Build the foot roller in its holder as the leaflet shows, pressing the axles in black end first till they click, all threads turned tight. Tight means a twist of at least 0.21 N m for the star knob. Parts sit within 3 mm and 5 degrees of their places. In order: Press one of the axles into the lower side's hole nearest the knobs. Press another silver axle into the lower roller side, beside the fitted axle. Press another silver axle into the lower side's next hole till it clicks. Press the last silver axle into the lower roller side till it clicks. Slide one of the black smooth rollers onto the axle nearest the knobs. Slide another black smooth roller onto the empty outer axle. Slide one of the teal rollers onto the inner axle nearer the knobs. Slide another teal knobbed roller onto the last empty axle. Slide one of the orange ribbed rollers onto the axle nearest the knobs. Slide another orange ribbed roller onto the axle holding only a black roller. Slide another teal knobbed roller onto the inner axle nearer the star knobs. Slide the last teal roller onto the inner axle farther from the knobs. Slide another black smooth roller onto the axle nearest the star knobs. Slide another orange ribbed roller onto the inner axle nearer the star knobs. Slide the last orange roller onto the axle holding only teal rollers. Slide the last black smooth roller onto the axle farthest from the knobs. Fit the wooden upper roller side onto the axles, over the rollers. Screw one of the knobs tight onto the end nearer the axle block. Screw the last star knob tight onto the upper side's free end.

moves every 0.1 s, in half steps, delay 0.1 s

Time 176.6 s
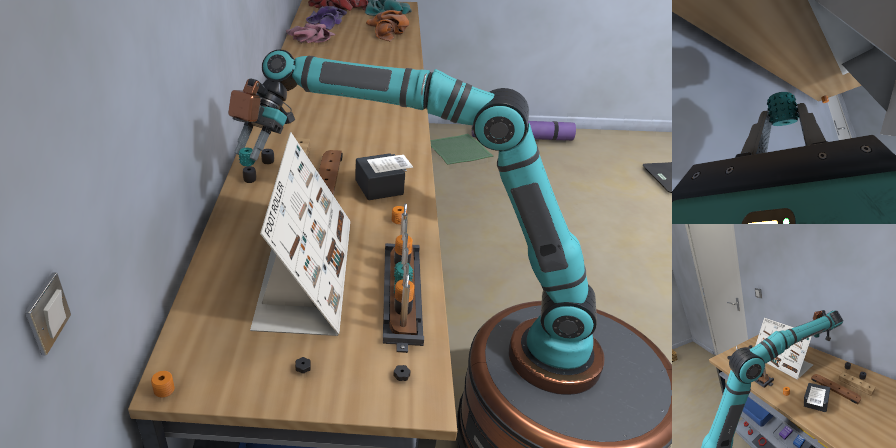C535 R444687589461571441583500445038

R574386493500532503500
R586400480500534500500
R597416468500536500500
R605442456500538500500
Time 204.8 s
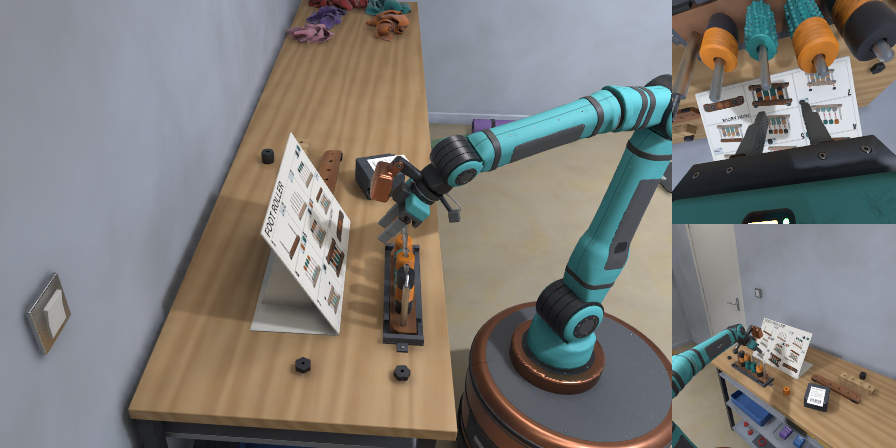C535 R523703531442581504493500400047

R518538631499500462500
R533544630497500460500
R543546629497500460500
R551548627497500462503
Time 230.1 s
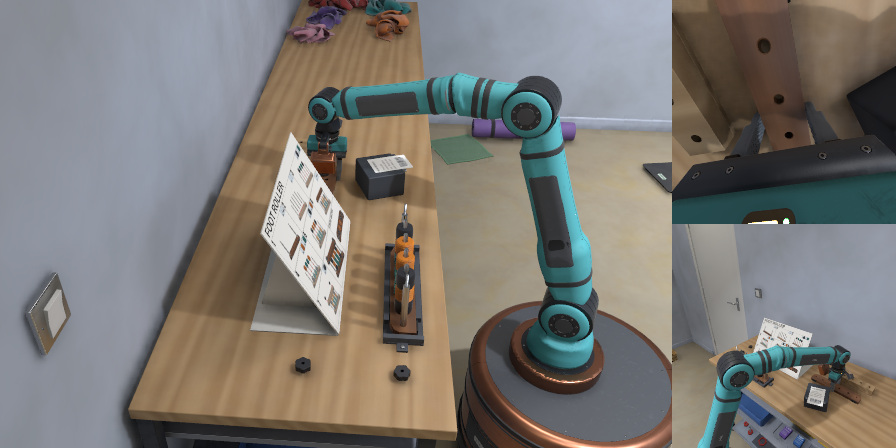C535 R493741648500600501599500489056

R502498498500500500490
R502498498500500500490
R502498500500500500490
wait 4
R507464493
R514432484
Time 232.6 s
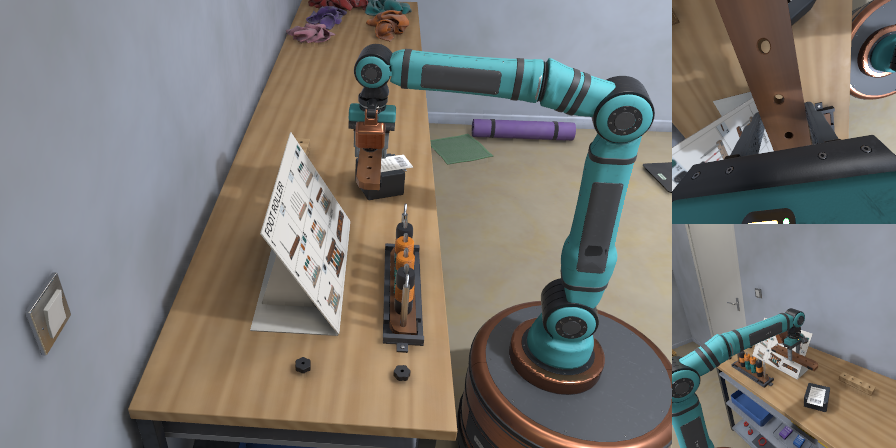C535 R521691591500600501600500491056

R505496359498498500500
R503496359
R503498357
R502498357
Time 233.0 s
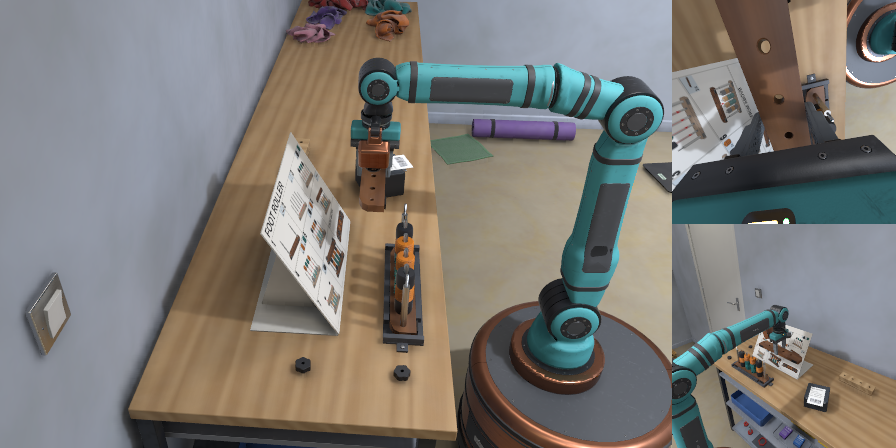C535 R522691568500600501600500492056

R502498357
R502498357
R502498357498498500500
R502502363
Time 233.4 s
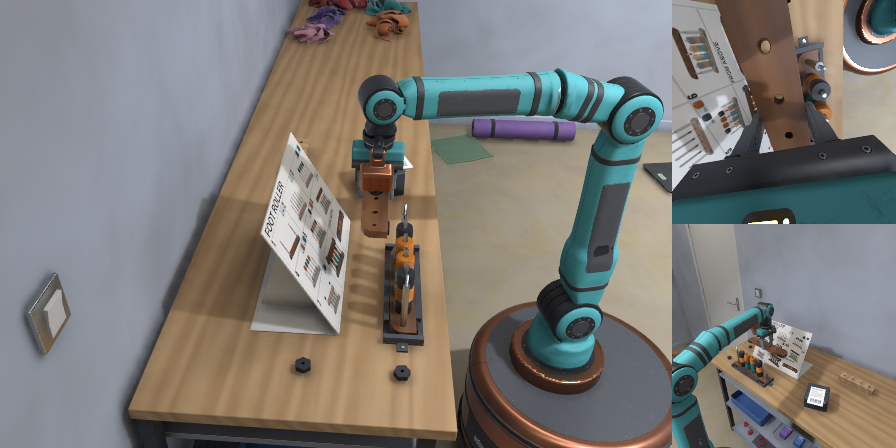C535 R522691544500600501600500492056

R503522385
R503542415
R502540452
R502524478
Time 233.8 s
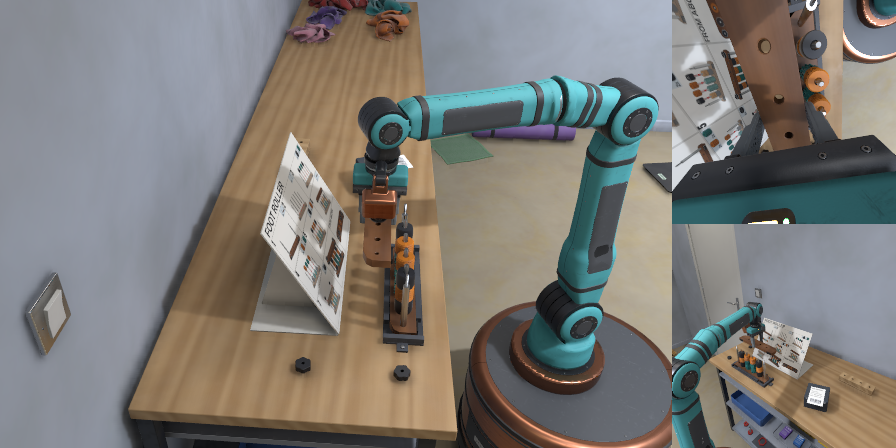C535 R522695526500600500600500492056

hold
R502500498500500500500
hold
hold
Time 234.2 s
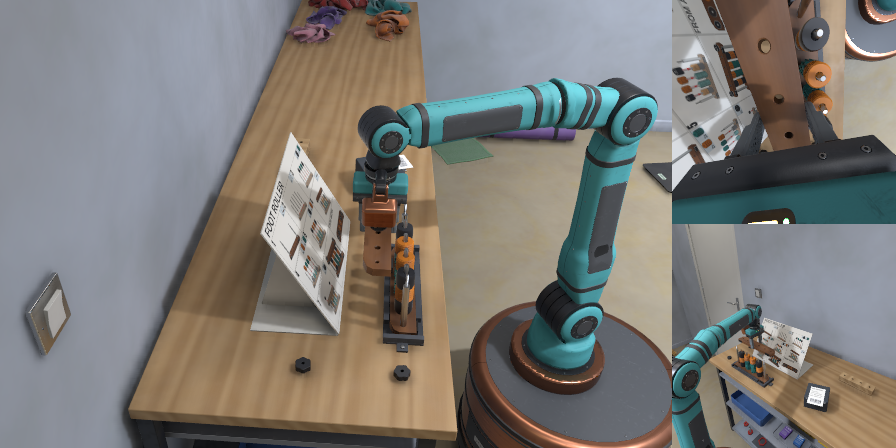C535 R522697524500600500600500492056

R532496500
R562498497
R588498495
R590498495
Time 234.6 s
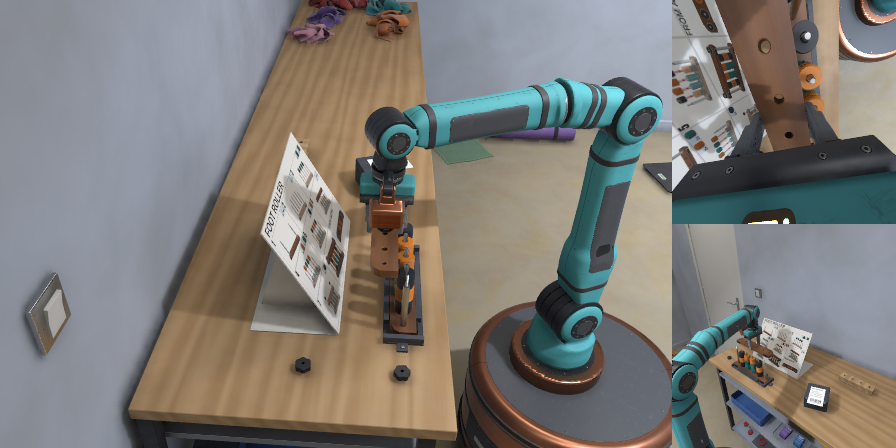C535 R528698523500600500600500492056

R564504497
R534508499
R512514499
R504518500
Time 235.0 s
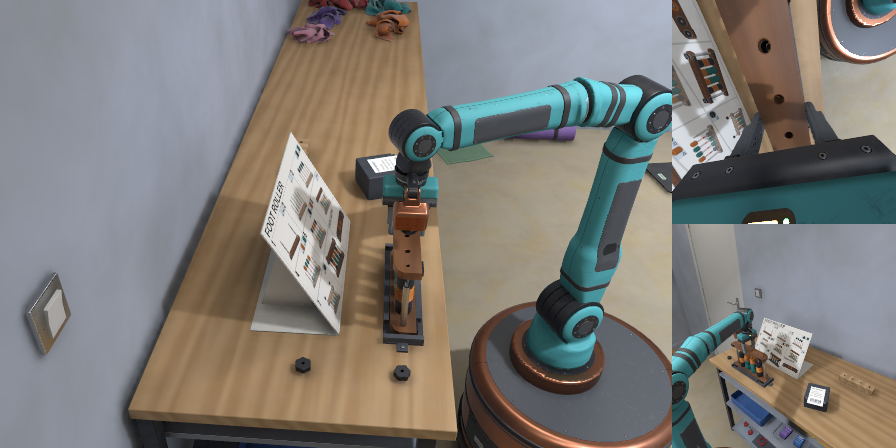C535 R537699523500600500600500493056

R504520500
R504522502
R502524502
R502524502
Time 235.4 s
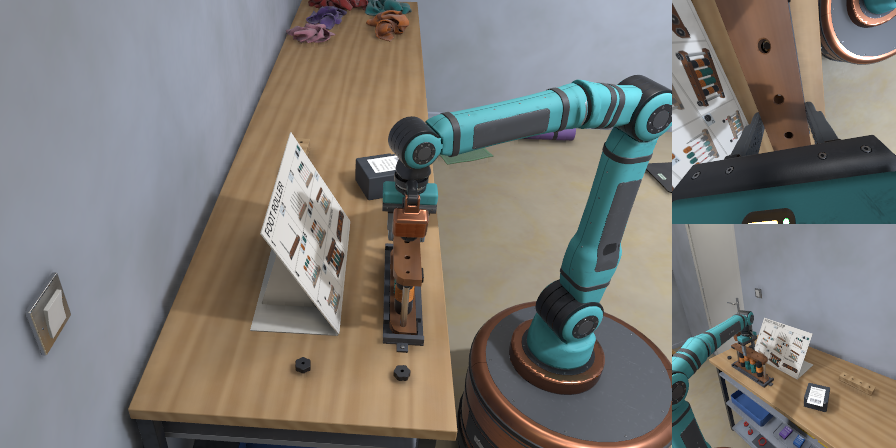C535 R537703523500600500600500493056

R502520502
R502516500
hold
R502502500
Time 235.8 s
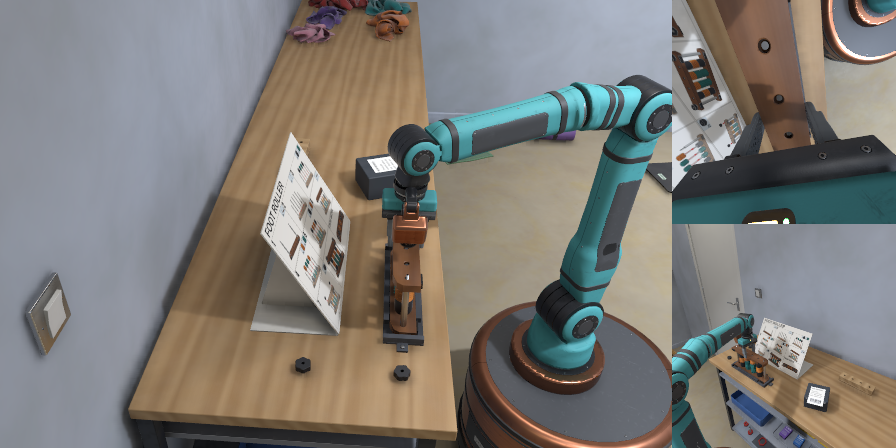C535 R537707523500600500600500492056

R502498502
hold
hold
R502498502502500500512
hold
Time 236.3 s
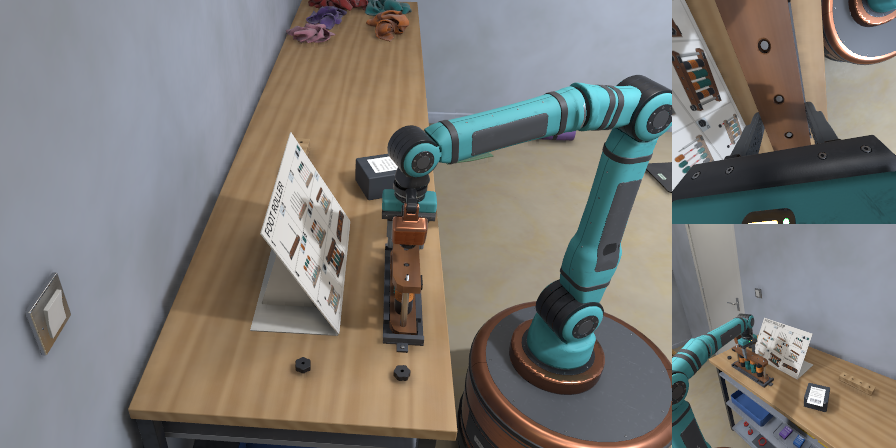C535 R537707523500600500600500492056

hold
hold
R502492500
R502468496
R497444486498496500500
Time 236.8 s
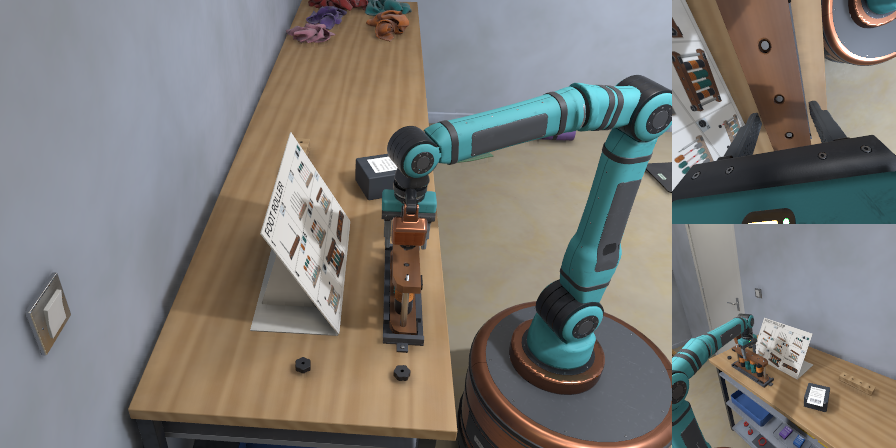C535 R537707523500600501600500492068

R483444455498484500500
R466460420500472500497
R453480394500464500500
R448490382500460500500
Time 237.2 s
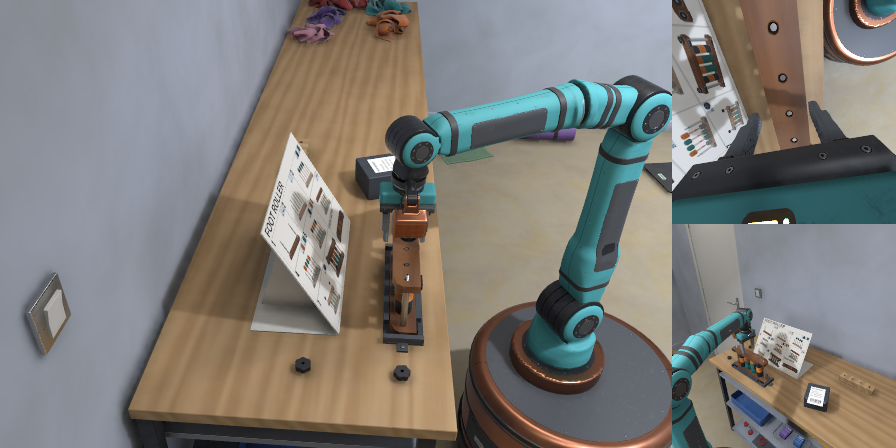C535 R535699517500600500600500500065

R448492381500458500500
R449492380500458500496
R445498383498456500500
R441506387498456500500
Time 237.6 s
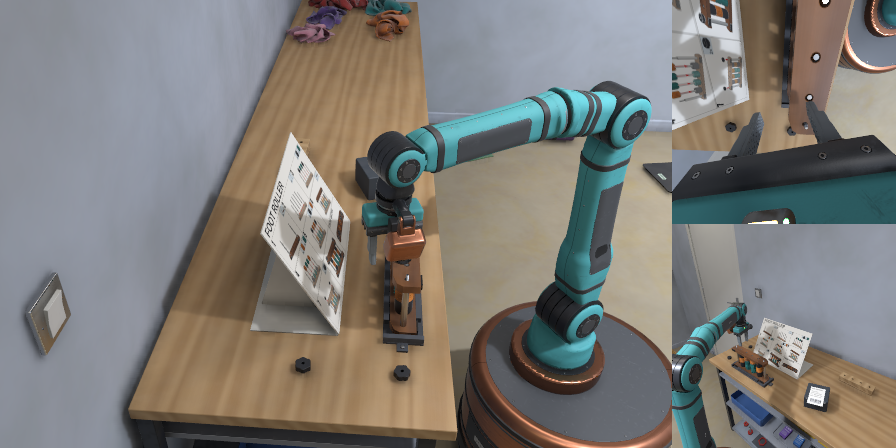C535 R525698497500600501597500524061

R432518395497454501500
R426530403497452501495
R420546417497450501500
R415558430500450500500
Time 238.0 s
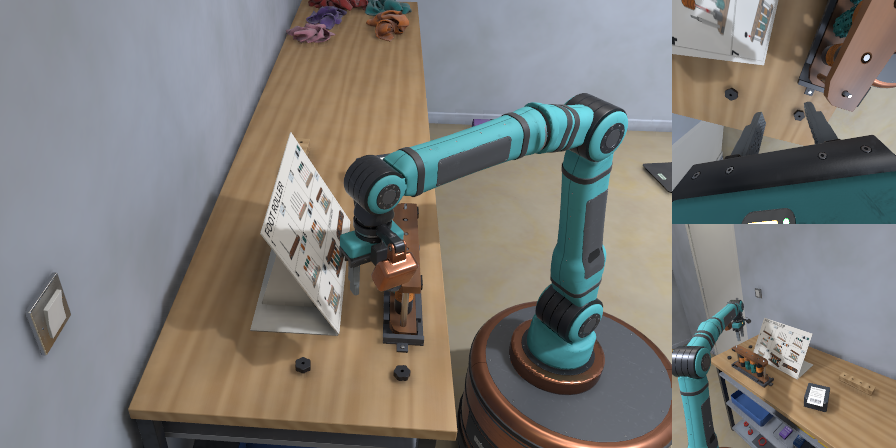C535 R514701478500600501587500548056

R412572445500448500500
R412580457500450500496
R412586472499452501500
R415590484499454501500
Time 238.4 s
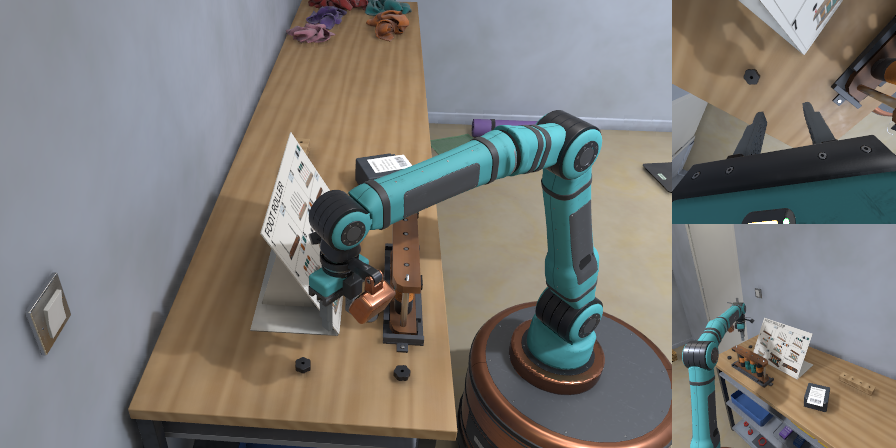C535 R499712467500600501569499572052

R422584494498458501500
R433574499500466500500
R456550502500478500500
hold
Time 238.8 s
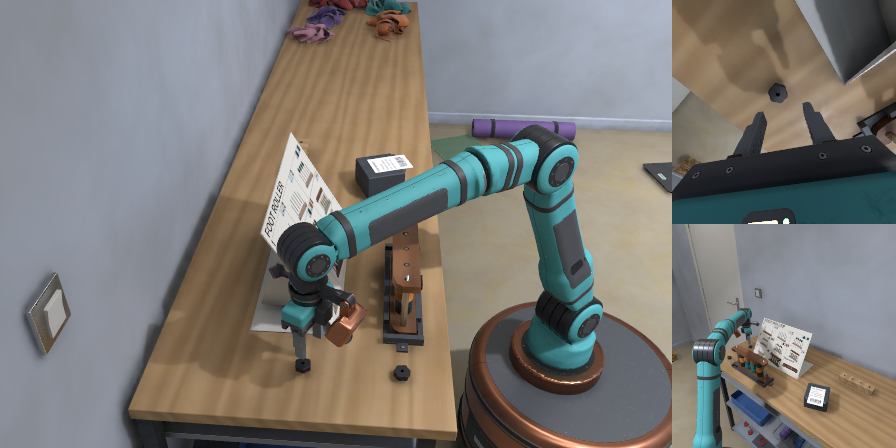C535 R485727465500600500549500587052

hold
hold
hold
hold
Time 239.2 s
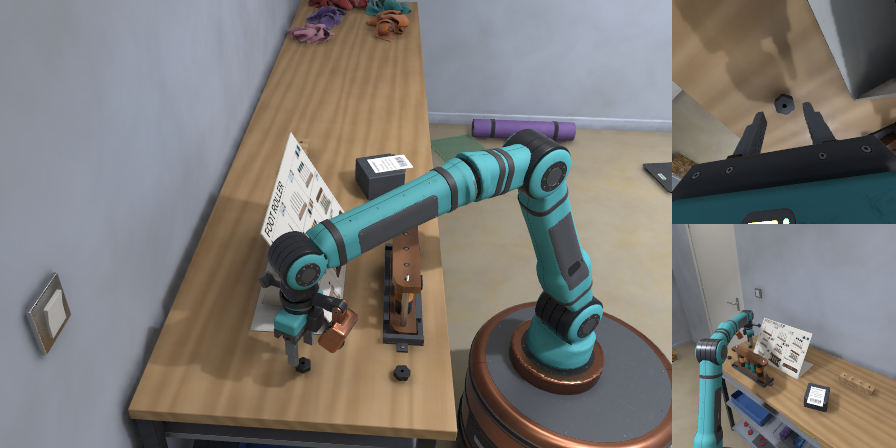C535 R482730465500600500545500589052

R504522500500502500500
R506544499500504500500
R506554499
R504544500
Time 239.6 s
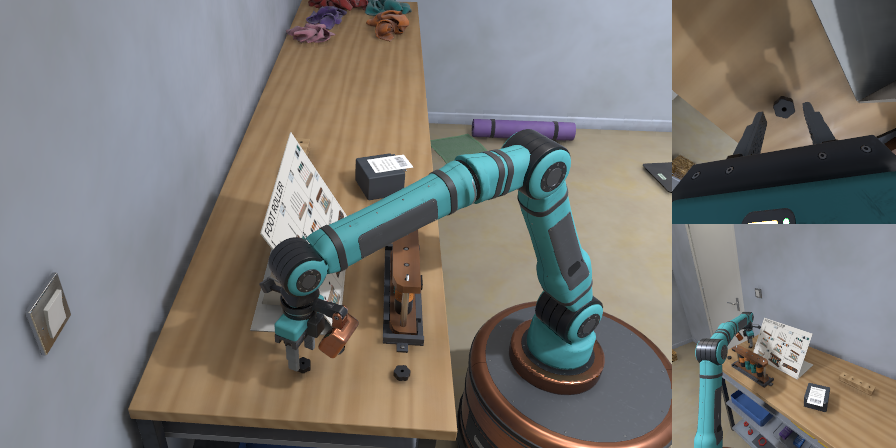C535 R483735465500600500546499589052

R504528503
hold
R503504501
hold
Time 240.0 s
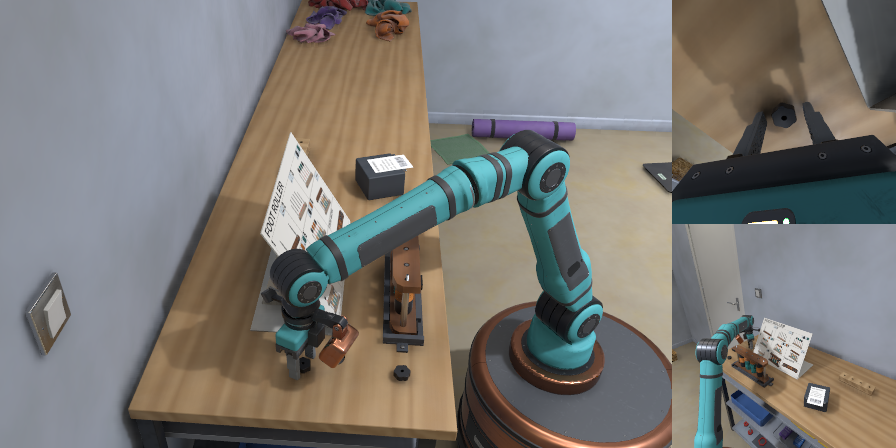C535 R483740465500600500547500588052

R503498501498500501460
R503496501498500501460
R501496502500500500461
hold
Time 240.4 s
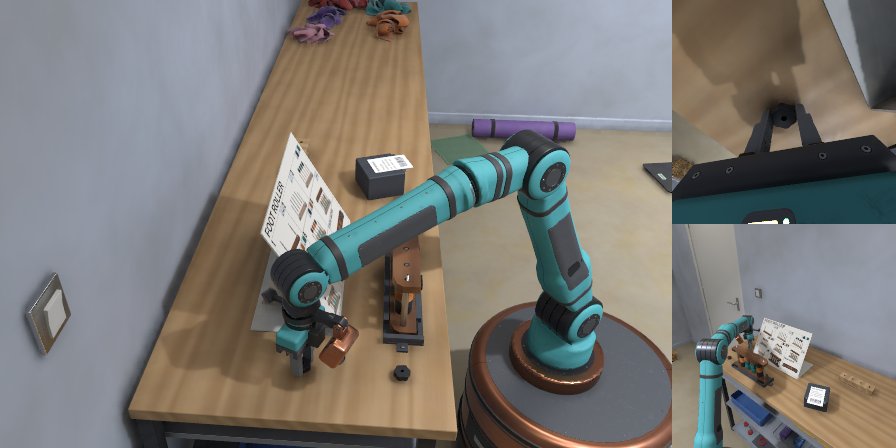C535 R483740465500600500547500588032

hold
hold
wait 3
R503462501
R503424501
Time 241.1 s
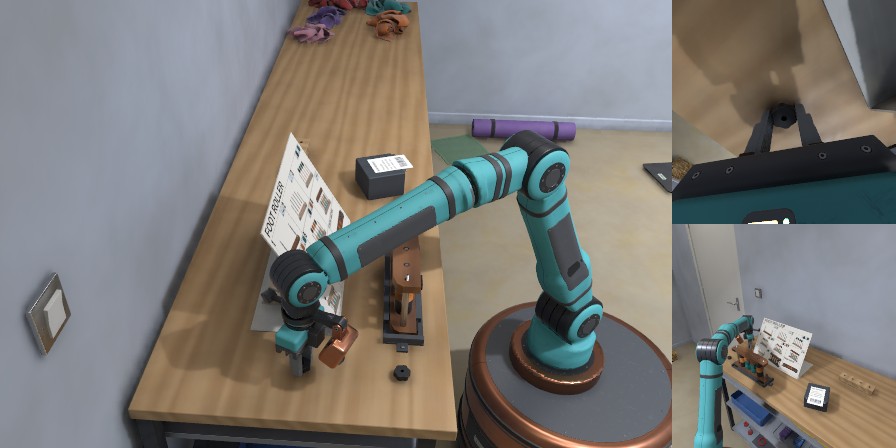C535 R483740465500600500547500588032

R504384500
R503366501
R503358501
R504356503
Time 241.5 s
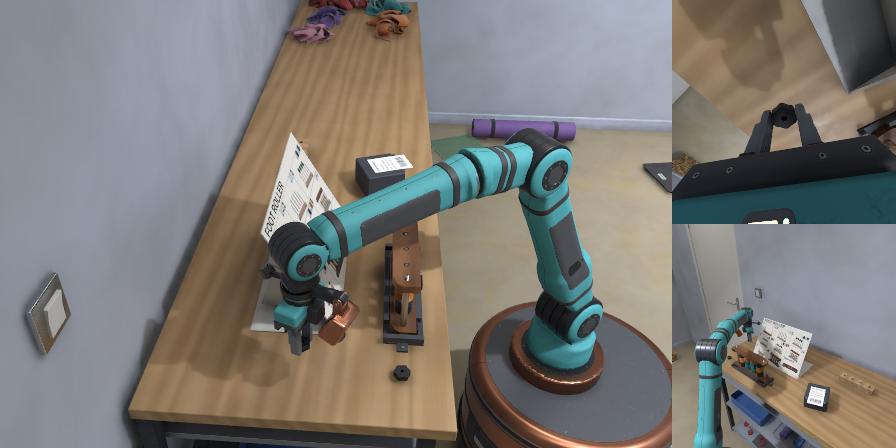C535 R483722465500600500547500589032

R507358510
R516362521
R532386549500498500500
R552414577501494502500
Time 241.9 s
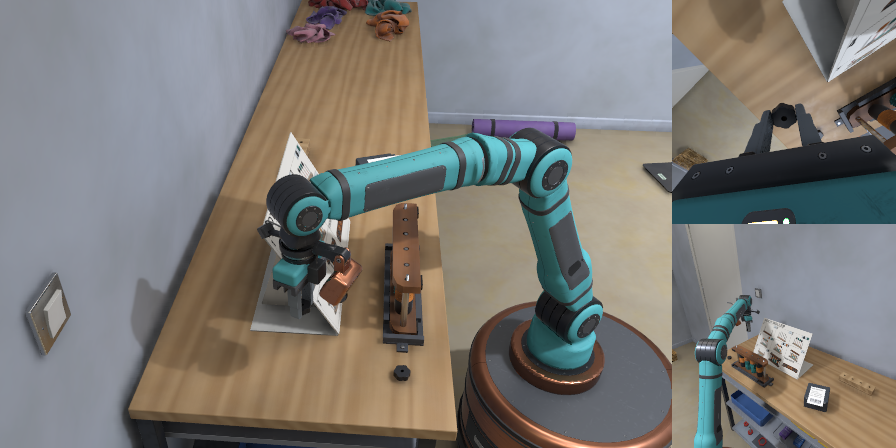C535 R484699467500600500546500589032

R567448603501490502500
R574472615500488500500
R579490620500490500500
R578498620500490500500
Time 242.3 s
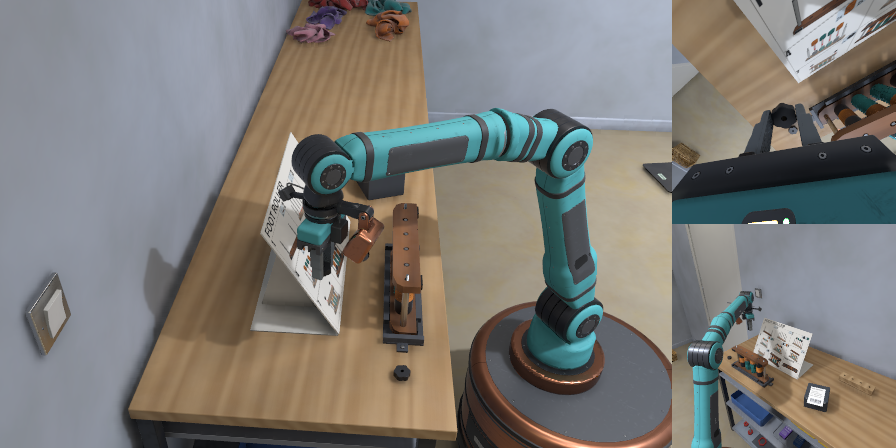C535 R495691484500600500541500591032

R580500620500490500500
R578500621502490499500
R578502621502490499500
R578506622502490499500
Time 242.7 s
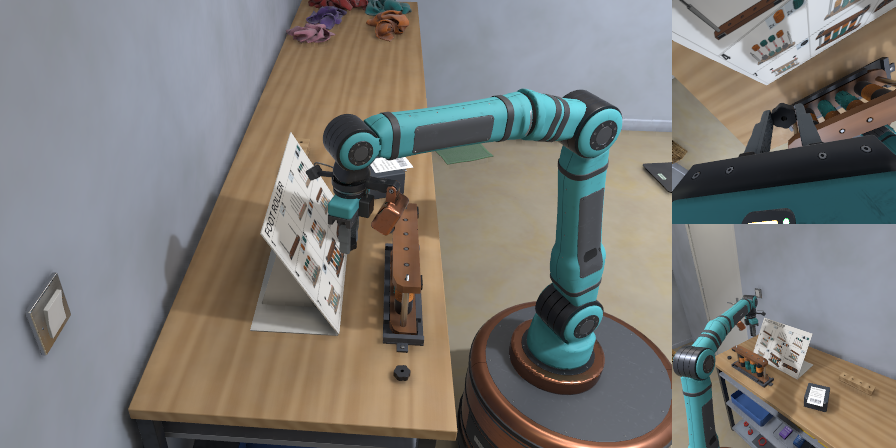C535 R507691504500600500536501593032

R580506621500490500500
R580508620500490500500
R580508621502490499500
R579512619502490499500
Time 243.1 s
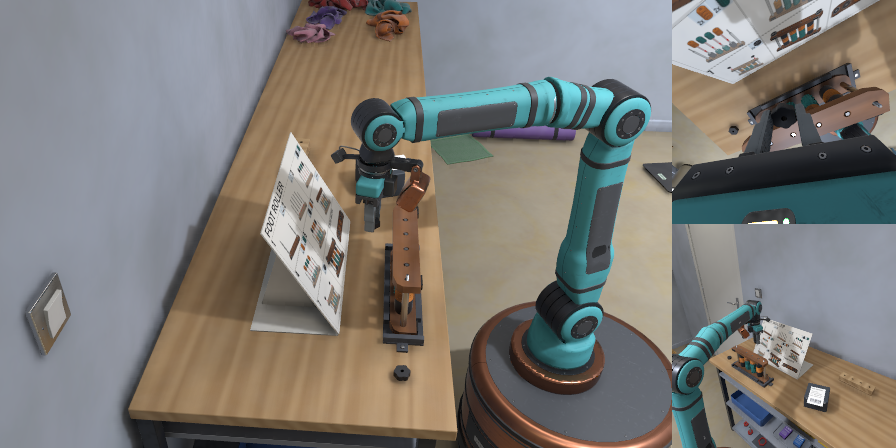C535 R520693524500600499530501595032

R579512620502490499500
R577512619502490499500
R573512613502490499500
R563510599502490499500
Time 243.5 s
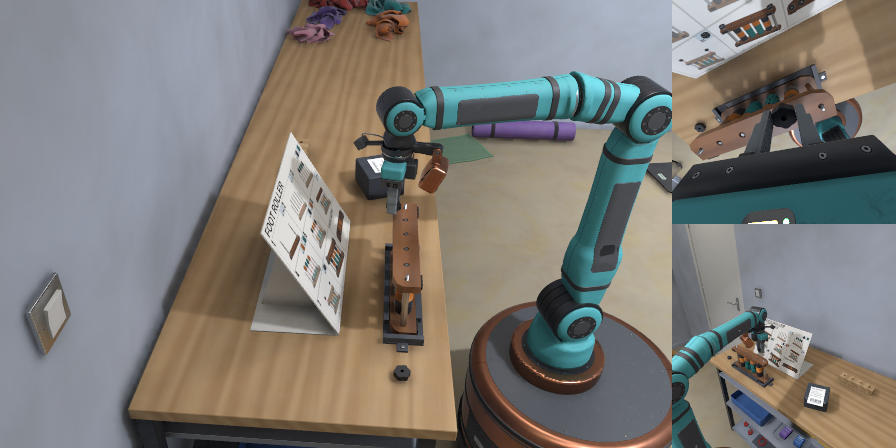C535 R533696544500600499524501597032

R543506566
R522502534
hold
R502498502
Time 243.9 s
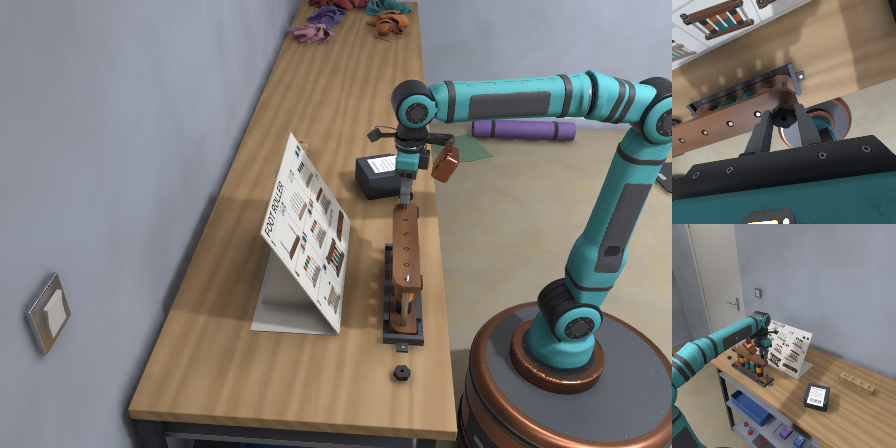C535 R540697555500600500521500598032

hold
hold
R504504499
R504512499
R504518499
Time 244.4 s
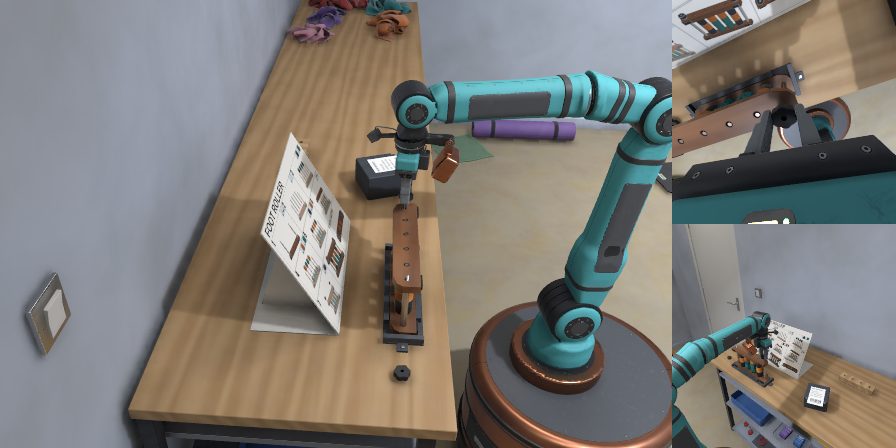C535 R540697555500600500521500598032

R502520500
R502518500
R502514500
hold
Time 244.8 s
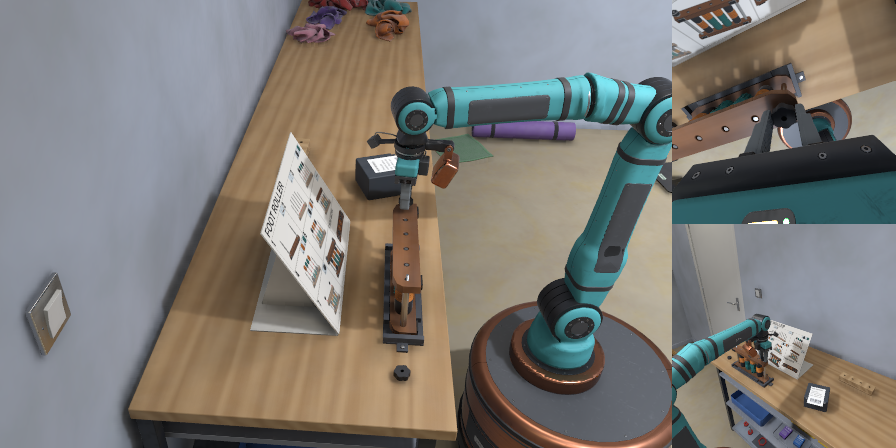C535 R540701555500600500521500598032

hold
R502500500
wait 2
R502500500500546500500
R502500500500592500500
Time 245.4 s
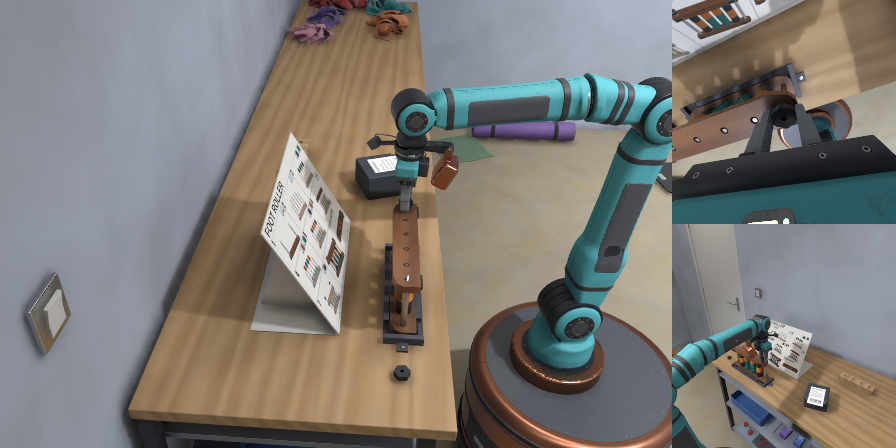C535 R540702555500600500522500598032

R502500501501628502500
R503500501501638502500
R503500500500642500500
R503500500499642501500
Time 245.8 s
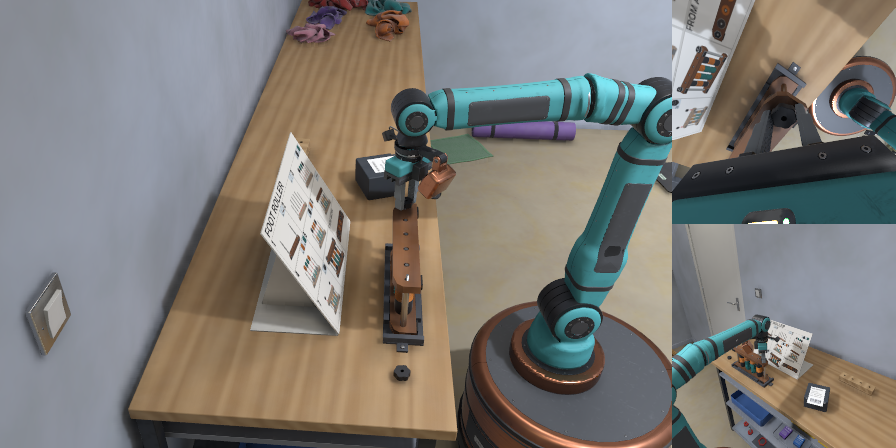C535 R540702555500600500580500560032

R503500499499642502500
R503500499499642502500
R502500500500642500500
R502500500500642500500
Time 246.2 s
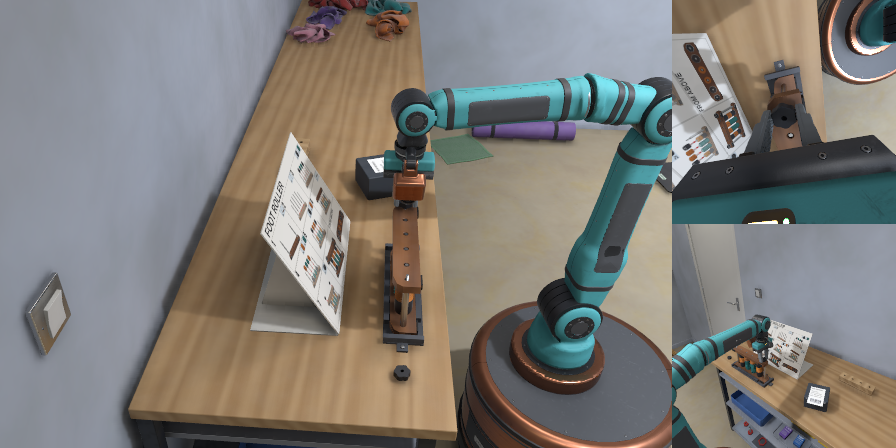C535 R540702555500600500598500482032

R502500499500642500500
R502500499501640502500
R502500499501640502500
R502500501500640500500
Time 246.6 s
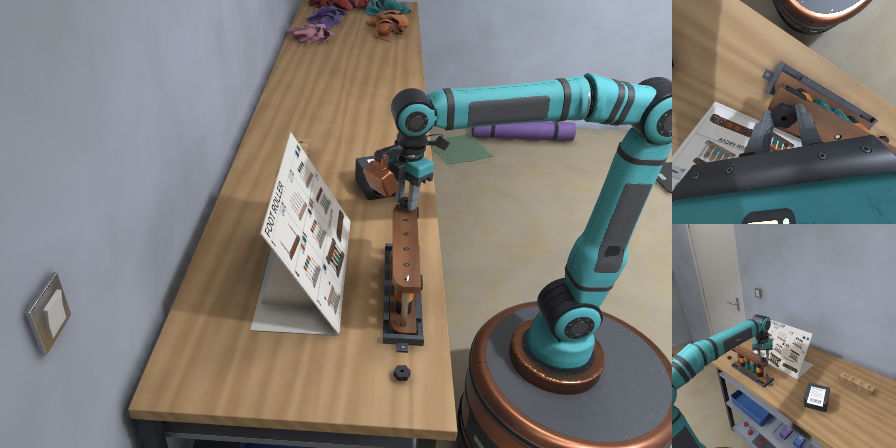C535 R540702555500600500553500415032

R502500501500642500500
R502500501500642500500
R502500500500642500500
R502500500500642500500
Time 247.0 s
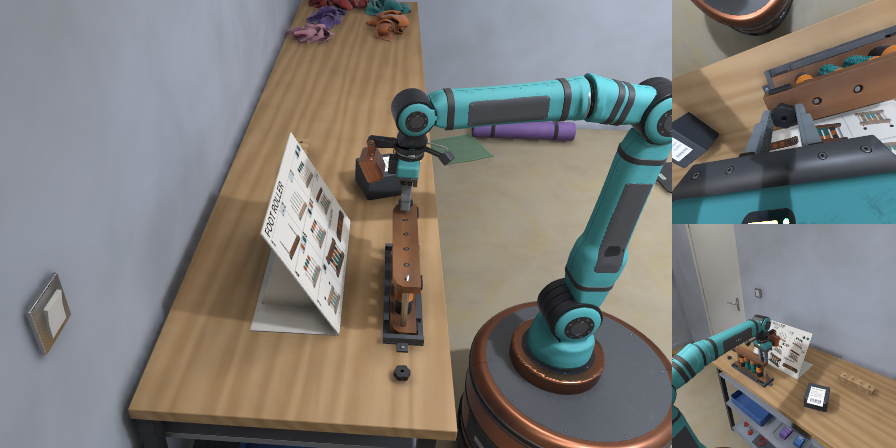C535 R540702554500600500474500403032

R502500499500642500500
R501500502500642500500
R501500501500640500500
R502500501500640500500
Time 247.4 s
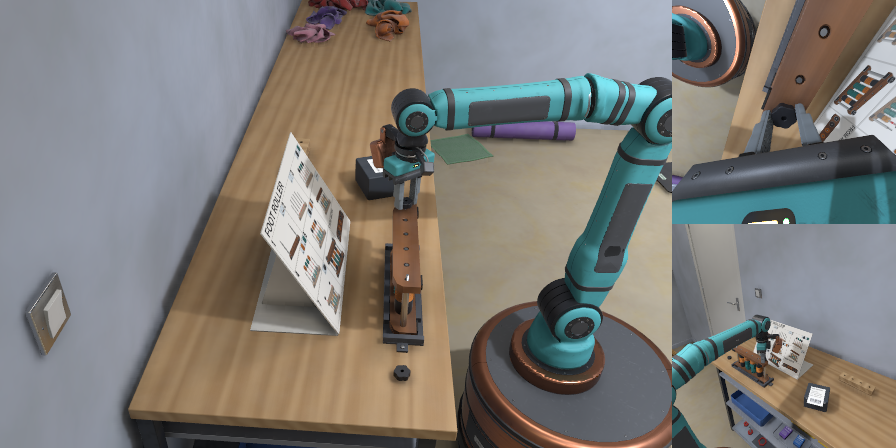C535 R540702554500600500411500454032

R502500501500642500500
R502500500500642500500
R502500502500642500500
R502500501500642500500
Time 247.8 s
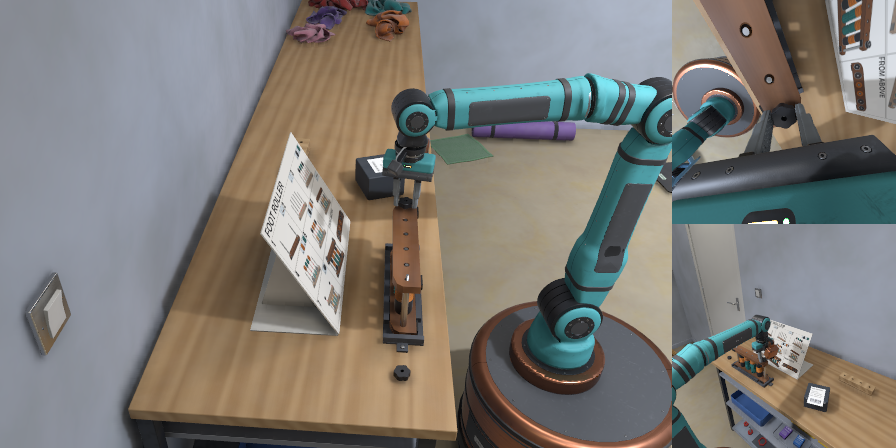C535 R540702554500600500406500534032

R503500501500642500500
R503500500500634500500
R502500501500594500500
R502500501500550500500
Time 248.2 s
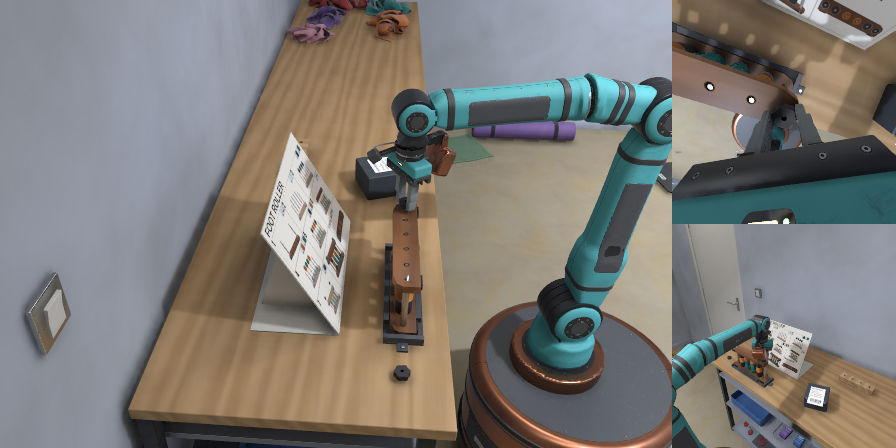C535 R540702554500600500459500591032

R502500501500518500500
hold
hold
hold
